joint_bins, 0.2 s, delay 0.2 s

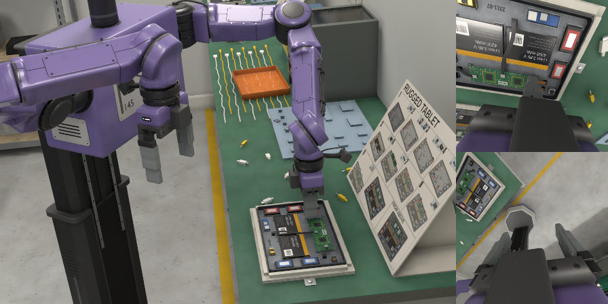R joints 153 66 47 129 -27 -110 89, 368 -248 333, 0 0 -100, 0 -100 0, 94. L joints 91 30 61 95 68 72 80, 480 111 35, 1 0 -100, -55 83 0, 0. Torso joints 818. Base. Camera 1003 -1065 882, -47 75 -46, 87 49 -8

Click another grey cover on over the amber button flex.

127 127 128 128 128 129 128 255 143 150 121 157 119 131 131 0 128 128 128 128
